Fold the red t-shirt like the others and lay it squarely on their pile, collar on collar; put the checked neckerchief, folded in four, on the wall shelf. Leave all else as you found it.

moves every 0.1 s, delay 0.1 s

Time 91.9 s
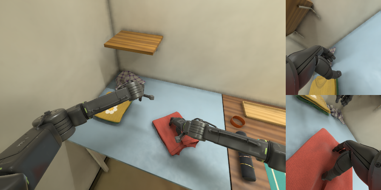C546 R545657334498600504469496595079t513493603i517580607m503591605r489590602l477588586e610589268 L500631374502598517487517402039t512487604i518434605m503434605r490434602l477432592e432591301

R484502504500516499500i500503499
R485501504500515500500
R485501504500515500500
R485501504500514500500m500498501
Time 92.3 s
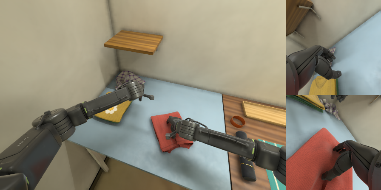C546 R540657336500600504486496599081t513493603i517583606m503591605r489590602l477588586e605593271 L500630374502598517487517402039t512487604i518434605m503434605r490434602l477432592e432591301

R486501504500514500500i501501500
R487501504500513500500
R488501503499512500500i501500500m501497500
R489501502499510500500
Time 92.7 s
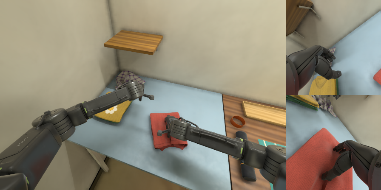C546 R536656337500600504499496600081t513493603i517584606m503591606r489590602l477588586e599597273 L500630374502598517487517402039t512487604i518434605m503434605r490434602l477432592e432591301

R490501502499509499500t501500500
R492501501500507499500i501500500
hold
R498501500500502500500i501499500m500499500
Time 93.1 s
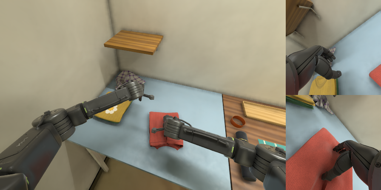C546 R533656338501600504511496599080t513493603i517584606m504589605r489590602l477588586e595599275 L500630374502598517487517402039t512487604i518434605m503434605r490434602l477432592e432591301

hold
hold
Ri501498501
R500498499t500511502i500493501m500495500r500496500l500497502
R500488500499499500500t500516502i500489500m500490500r500490500l500493504
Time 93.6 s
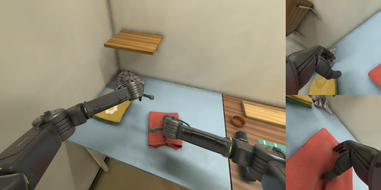C546 R533657339501600504513496599080t513493603i518583605m504589605r489590602l477588586e594600275 L500630374502598517487517402039t512487604i518434605m503434605r490434602l477432592e432591301

R501479501499498500500t499516501m500488500r500489500l500491504
R502472503500496500500t500511500i500491499m500488500r500489500l500490504e508485507
R504470505500494500500t500507500m499488500r500489500l500491503
R506472507500492500500t500500499i500495500m499489500r500489500l500490502
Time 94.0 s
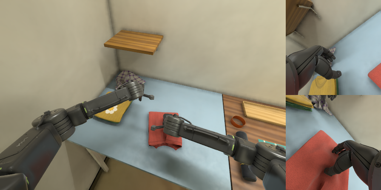C546 R533652339501600503511497599053t513509605i518572605m504577605r489579602l477578590e596597276 L500630373502598517487517402039t512487604i518434605m503434605r490434602l477432592e432591301

R511476510500491500500t499500500i500495500m500495500r500494500
R516479513500490500500t500498500i500499500r500495500l500495500
R522481515500489500500t501513499i500493500m500497500r500494500l500495500
R527483517500489500500t501500500i500499500m500499500r500499500l500501500
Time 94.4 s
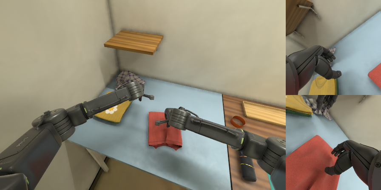C546 R536644342500600503502497600045t512510604i517567605m503568605r489569602l477568592e600592277 L500631373502598517487517402039t512487604i518434605m503434605r490434602l477432592e432591301

R531486519500490500500t500505500i500497500m500498500r500499500l500501500
R534489520500490500500t499497500i500502500
R533491519500491500500
R532494518501492500500
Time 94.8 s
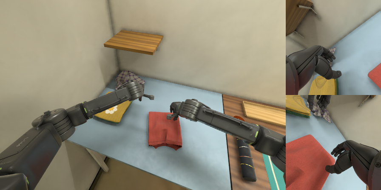C546 R545639348500600503490497599038t513515604i517564605m503566605r489566602l477568592e606586275 L500631373502598517487517402039t512487604i518434605m503434605r490434602l477432592e432591301

R527496515501494500500t500499500
R517498509
hold
hold
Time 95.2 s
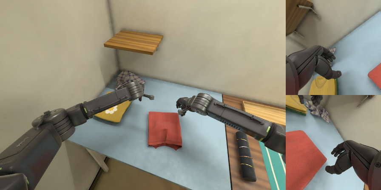C546 R554638353500600504482496598040t512513604i517565605m503566605r489566602l476568592e609583274 L500631373502598517487517402039t512487604i518434605m503434605r490434602l477432592e432591301

R500499500
hold
hold
L500499499e505508496
Le511521489
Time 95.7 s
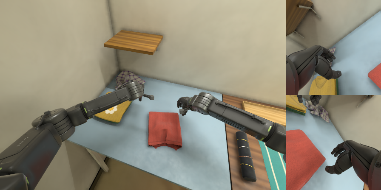C546 R555638354500600504482496598040t512513604i517565605m503566605r489566602l477568592e609582274 L500631373502598517487517402039t512487604i518434605m503434605r490434602l477432592e432591301

Le517530483
Le522535479
Le526535478
Le530534477
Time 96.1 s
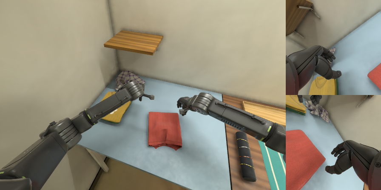C546 R555638354500600504482496598040t512513604i517565605m503566605r489566602l477568592e609582274 L501630373503599517487517402039t512487604i518434605m503434605r490434602l477432592e436599297

Le528527479
hold
hold
hold
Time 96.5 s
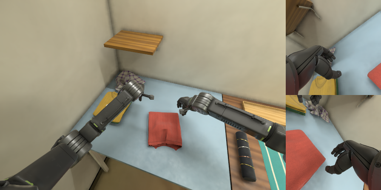C546 R555638354500600504482496598040t512513604i517565605m503566605r489566602l477568592e609582274 L500631373503599517487517402039t512487604i518434605m503434605r490434602l477432592e444608290

hold
hold
R499501500499499500500 L504500496498499500500
R498503501499497500500 L509500492497498500500e506497505
R497505503498496500500 L514501489495497501500e507493508
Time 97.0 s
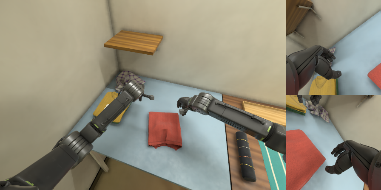C546 R555638354500600503482497598040t512513604i517565605m503566605r489566602l477568592e609582274 L501631373502599517487517402039t512487604i518434605m503434605r490434602l477432592e445608289

R497507504498496499500 L518502488494497501500e507490511
R497508505497496499500 L520505487492496501500e509488512
R497509505497495499500 L521508486492496500500e511488512
R496509506497494499500 L521511486491495500500e513487512
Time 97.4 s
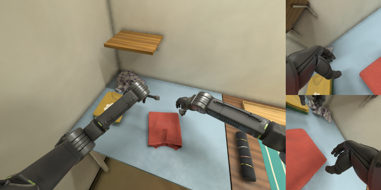C546 R554640355500600501478499598040t512513604i517565605m503566605r489566602l477568592e608583276 L505631370501599512490512401039t512487604i518434605m503434605r490434602l477432592e447606292

R496510506497494499500 L521513486491495500500e514487511
R496510506497495499500 L521516487491495501500e515487511
R496510506498495499500e490499511 L519518488491496501500e516488510
R496509506498495499500 L517520490492496500500e515489509
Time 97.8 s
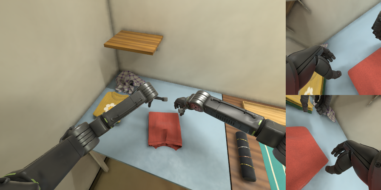C546 R553644357501600497472503596040t512513604i517565605m503566605r489566602l477568592e605583278 L513636365500600501496501400039t512487604i518434605m503434605r490434602l477432592e451602295

R496508505498495499500 L515521491494497500500e513490507
R496507504498495499500 L512524492e511493505
R497506503498496499500 L510525493e510497502
L506519495
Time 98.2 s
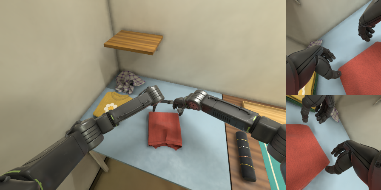C546 R552647359502600495466506594040t512513604i517565605m503566605r489566602l477568592e602582281 L518643362500600494500494400039t512487604i518434605m503434605r490434602l477432592e455599298

hold
hold
hold
hold
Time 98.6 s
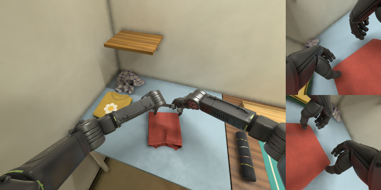C546 R551648360503600494464507593040t512513604i517565605m503566605r489566602l477568592e601582282 L520648361500600493500493400039t512487604i518434605m503434605r490434602l477432592e457599298

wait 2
R498501500 L498501499500501500500
R496503501500501500500 L497503499
R494506501500502500500 L495506499500502500500
R493509501 L494508499500503500500
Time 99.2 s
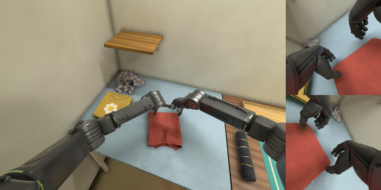C546 R551649360503600494465507593040t512513604i517565605m503566605r489566602l477568592e600583282 L520649361500600493499493400039t512487604i518434605m503434605r490434602l477432592e456599297

R494511501500502500500 L495510499500504500500
R495513500500502500500 L496512499
R498514500 L498514499500502500500
R498515499 L499516499
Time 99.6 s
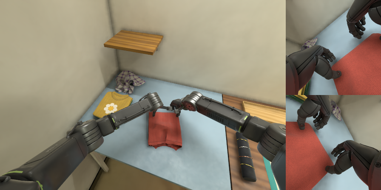C546 R549652361503600493467507594040t512513604i517565605m503566605r489566602l477568592e598585283 L518652361499600493496493400039t512487604i518434605m503434605r490434602l477432592e455600297

R499515499 L499516499
R499514499 L499514499
L499509499
R499505499 L499505499
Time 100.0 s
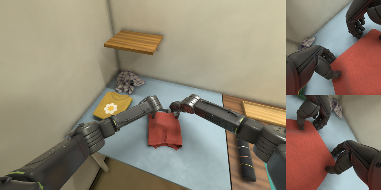C546 R549657361502600493467507594040t512513604i517565605m503566605r489566602l477568592e596587283 L518657362499600493495493400039t512487604i518434605m503434605r490434602l477432592e456602296

hold
R500504499
Lt501502501
Rt502500501
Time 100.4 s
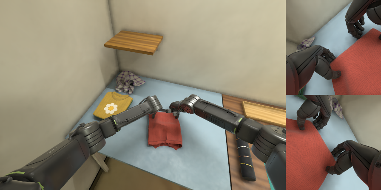C546 R549657362503600493467507594040t511513604i517565605m503566605r489566602l477568592e596587284 L518657362500600493495493400039t512486604i518434605m503434605r490434602l477432592e457602296

Rt501505500i500495500m500495500r500494500l500496500 Lt501495500i500505500m500505500r500505500l500505500
R500503498 L499504498
R500503497i500495500m500495500 L499504497m500505500l500505500
R500503497i500495500m500495500r500494500l500496500 L499504497i500504500m500505500r500505500l500505500
R500503497t501504500i500495500m500495500r500494500l500496500 L499504497t501496500i500504500m500505500r500505500l500505500
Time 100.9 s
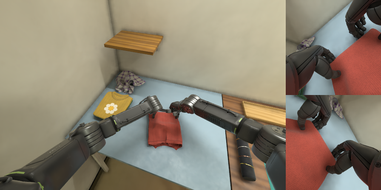C546 R549657361503600493467508594034t511515604i517561605m504561605r489561603l476565592e596587284 L519657362500600493495493400033t512485604i518439605m503439605r490438602l477437592e457602297

R499503497t501501501i500495500m500495500r500494500l500496500 L498503497t501499500i500504500m500505500l500505500
R499503496t501499501i500495500m500495500r500494500l500495500 L498503497t501502501i500504500m500505500r500505500l500505500
Ri500495500m500495500r500494500l501495500 L498503497i500504500m500505500r500504500l500505500
R500503496t502498500i500494500m500495500r500494500l501494500 L499503496i500504500m500505500r500504500l500505500
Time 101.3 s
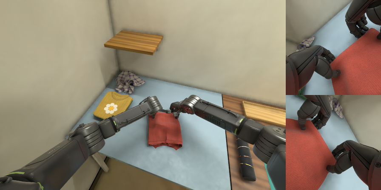C546 R549657361503600493467507594027t511516604i517556605m504556605r489555603l476561592e596587284 L518657361500600493495493400027t512483604i517443605m503444605r490443602l476442592e456602296

R500503496i500494500m500495500r500494500l500494500 Li500504500m500505500r500505500l501505500
R500503495i500494500m500495500r500494499l500494500 L499504496i500504500m500506500l501505500
Ri500493500m500495500r500494499l500494500 L499503496i500504500m500506499r500505500l500505500
R500503496i500493500m500495500r500494500l500494500 L498503496500500500500i500505500m500506499r500505500l500505500
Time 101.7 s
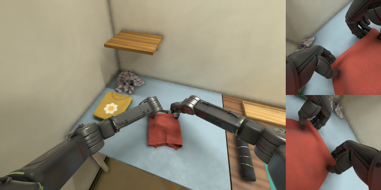C546 R549657360503600493467507594021t511516604i518550606m504549605r489547603l477553592e597587283 L518657360500600493495493400022t512483604i518447605m503450606r490449602l477449592e456602296

Ri500492499m500495500r500495500l500494500 Li500505500m500506499r500505500l500505500
Ri500492498m500495500r500495500l500494500 Li500505500m500506500r500505500l500505500
Ri500493498m500495500l500494500 Li500506500m500506500r500505500l500505500
Rm500494499l500494499 Li500506500m500506500r500505500l500505500
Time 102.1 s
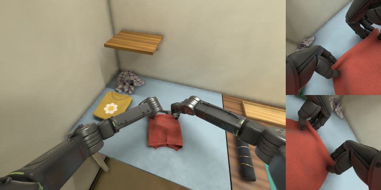C546 R549657359503600493467507594016t511515604i518543606m504544606r489540602l476545592e597588282 L518657360500600493495493400019t513485605i518452606m503455606r490455602l477455592e455603295

Rt502512499i499494498m500498499 Li500507499m500507499r500505500
Rt504529493i498486494m500494497 Li500507498r500504500
Rt506542483i497479488m501491494 Lt501478496i499510496m501507496
Rt506542479i497479487m501489493 Lt503462488i498517492m502510494
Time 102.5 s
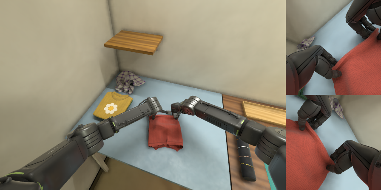C546 R549657359503600493467507594010t511517604i518539605m503540605r489538602l476540591e597588282 L518657360500600492495492400016t513487605i518457606m503459607r490460602l476460592e455603295

Rm502489494 Lt505451477i497522487m502513491
Rt506539479m502488493 Lt505458479m502512493
Rt506539479m501487493 Lt505460479i497522487
Rt506540479 Lt505460478
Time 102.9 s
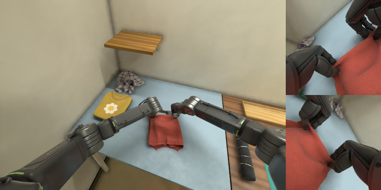C546 R549657359503600493467507594002t512524603i518539604m503539605r489539602l476540591e597588283 L518657360500600492495492400003t513476604i517461605m503462605r490462602l477460592e455603296

Lt505460478i497523486
R500502499 Lt505459478
R500501499 L499502499i496523486
R500500499 L499501499
hold
R500500499 L499500500t505459477
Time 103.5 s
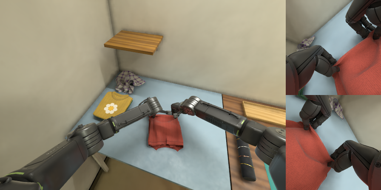C546 R549657359503600493467507594002t513525604i518540605m504540606r489539603l476540591e597588282 L518657359500600493495493400002t514475604i518460605m503461606r490462602l477460592e455603296

hold
R500499499 L499499499
R500498499 L499499499
R500495499502500501500 L499497499502500500500
R499493499504500501500 L499494499504500500500
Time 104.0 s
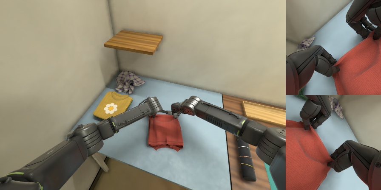C546 R549657359503600493467507594002t513525604i518540605m504540606r489539603l476540591e598587282 L518656359500600493495493400002t514475604i518460605m503461606r490462602l477460592e455603295

R499490498506500502500t506539478 L498490498506500500500
R500487498507500502500 L498487498508500499500
R500485498509500503500 L498485498510500499500
R500483498510500503500 L499484498510500499500
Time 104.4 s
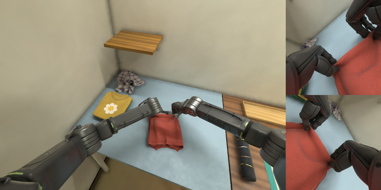C546 R549654358501600498467502594002t513525604i518540605m504540606r489539602l476540591e600587280 L518654359500600498495498400001t514474604i518460605m503460606r490462602l477460592e453603295

R500483497510500504500 L499483497511500500500
R500483497510500504500 L499484497510500499500e491499500
R500485497509500503500 L499485497510500499500
R500487498508500503500 L499487498508500499500
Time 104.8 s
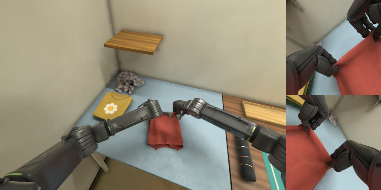C546 R549649358497600509467491594002t512526603i518540605m504540606r489539603l476540591e604588276 L518649359500600509495509401001t514474604i518460605m503460607r490461602l477460592e450604294

R499490498 L499490499506500500500
R499494499503500501500
Lm502514491
L499499499
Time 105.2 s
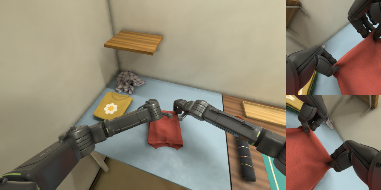C546 R549646358495599516468483593002t512526603i518540605m504540606r489539603l476540591e606588273 L518646359501599517495517402001t514474604i518460605m503460607r490461602l477460592e448604294

hold
hold
hold
hold
R500500499
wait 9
R499494498502500500500 L499494498502500500500
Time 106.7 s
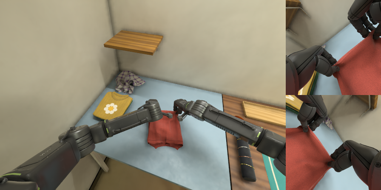C546 R549646358495599516468483593001t512526603i518540605m504540606r489539603l476540591e606588273 L518646359501599517495517402001t514474604i518460605m503460607r490461602l477460592e448604294

R499488498505500500500 L499489498504500499500
R499482497507501500500e506498495 L498483498507500499500
R499479497509501499500 L498480497508500499500
R498477496509501499500 L497477497510500500500
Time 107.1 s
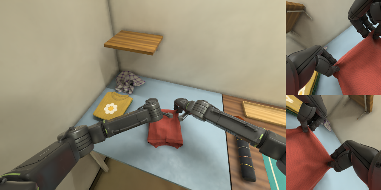C546 R549642358495598521468478592001t512526603i518540605m504541607r489539603l476540591e607588272 L518642359501598522495522402001t514474604i518460605m503460607r490461602l477460592e447604294

R498476496510500499500 L497475497510500500500
R497474497511500500500 L497473497511500499500
R496472497512500500500 L497472498511500499500
R496470497513501499500 L496471498512500499500e491496503
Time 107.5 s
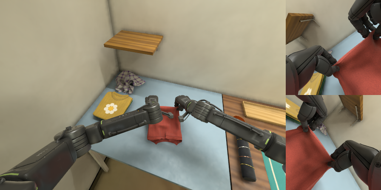C546 R549634358496595532468468589001t512526603i518540605m504541607r489539603l476540591e610588269 L518634358502595532495532405001t514474604i518459605m503460607r490461603l477460592e445604294

R496469496513501499500 L496469498513501499500
R495467497513501499500 L495467497513501499500
R494466497513501500500 L494465498513501499500
R493463498513501500500e502498498 L492463499513500499500e493501498
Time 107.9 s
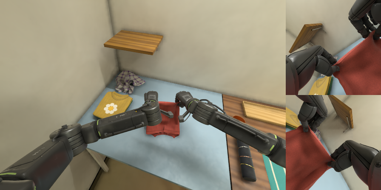C546 R548624357497589545469456584001t512527603i518540605m504541607r489539603l476540591e611589267 L516624358503589545495545411001t514473604i518459605m503460607r490461603l477460592e441603294

R491461498513501501500 L491461500513500499500e495507493
R488460499512500501500 L488461501512500499500e497512488
R486460499512500501500 L486460502512501500500e497515485
R485462501512500501500 L484463503513501500500e497514485
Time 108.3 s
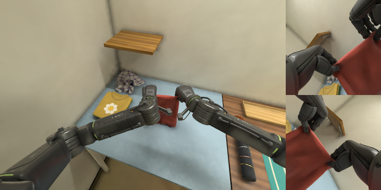C546 R545612358496582557470445578001t512527603i518540605m504541607r489539603l476540591e612588266 L514612359504583556495556418001t514473604i518459605m503460607r490461603l477460592e439604293

R484465502513501501500 L483466504513501499500e496513486
R483471503511501501500 L482472505512500499500e495511487
R482476505510501501500 L482477506510501499500e494510488
R482481507507501500500 L481481508507501500500e491505492
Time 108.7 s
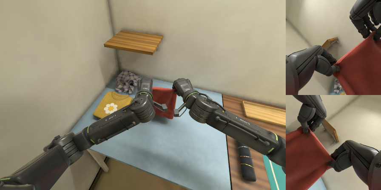C546 R540601359496575567471435571001t512527603i518541605m504541607r489539603l476540591e610589268 L509601361506575566494567426001t514473604i518459605m503460607r490461603l477460592e438608288

R481484508505502500500 L480485510505501500500e488500497
R479486509504502500500 L479486512504501500500
R478488509503502500500 L478488513503501499500
R477489510503502500500 L477489514503502499500
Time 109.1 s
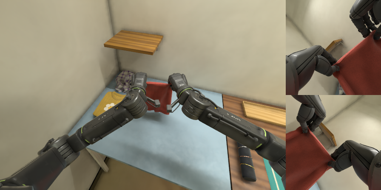C546 R534596362497571571473431567001t512527603i518541605m504541607r489539603l476540591e605591273 L503596365506571570493571429001t514473604i518459605m503459607r490461603l477460592e434609287

R477490510 L477490514
R477491511502501500500 L477491514503502500500
R477493510502501500500 L478493515
R478495510502501500500 L479495514502501500500
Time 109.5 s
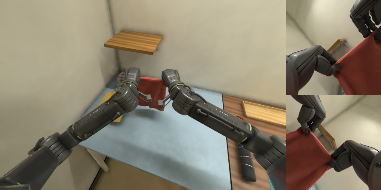C546 R527593366499569572474430566001t512527603i518541605m504541607r489539603l476540591e598592278 L496593369508569572492572431001t514473604i518459605m503459607r490461603l477460592e429606287

R479496510502501500500 L480496514502501500500
R481497509502501500500 L481497513
R484498508502501500500 L483498511502501500500e487492501
R489498505 L488498507
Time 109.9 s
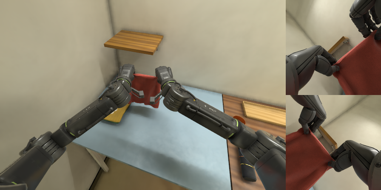C546 R520592369499568574474429565001t512527603i518541605m504541607r489539603l476540591e591593282 L490592374509568573491574433001t514473604i518459605m503459607r490461603l477460592e424604287

Rt506537479 L494499503
hold
R500499499
hold
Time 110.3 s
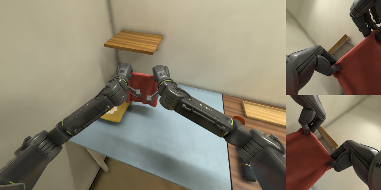C546 R518592370500567574475428565001t512527603i518541605m504542607r489539603l476540591e588594284 L488592376510567574491574433001t514473604i518459605m503459607r490461603l477460592e422603287

hold
hold
hold
L500499499
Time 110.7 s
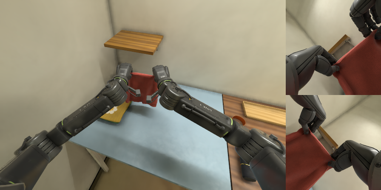C546 R518592371500567574475428565001t512527603i518541605m504542607r489539603l476540591e588594284 L488592376509567574491574434001t514473604i518459605m503459607r490461603l477460592e421603287

hold
hold
hold
hold
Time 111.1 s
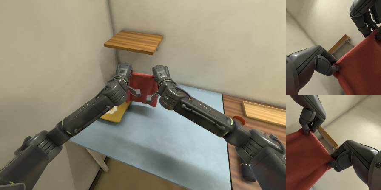C546 R518592371500567574475428565001t512527603i518541605m504542607r489539603l476540591e588594284 L488592376509567574491574434001t514473604i518459605m503459607r490461603l477460592e421603287

hold
Le503502499
Le513513493
Le524524486
Le534531481
Le541532478
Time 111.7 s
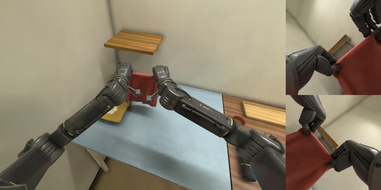C546 R518592370500567574475428565001t512527603i518541605m504542607r489539603l476540591e588594284 L488592376510567573491574433001t514473604i518458605m503459607r490461603l477460592e424606285

Le542529479
hold
hold
hold
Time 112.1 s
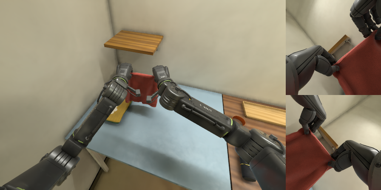C546 R518592371500567574475428565001t512527603i518541605m504542607r489539603l476540591e588594284 L488592376510567573491574433001t514473604i518458605m503459607r490461603l477460592e436615279

hold
hold
hold
R494499502 L493499503
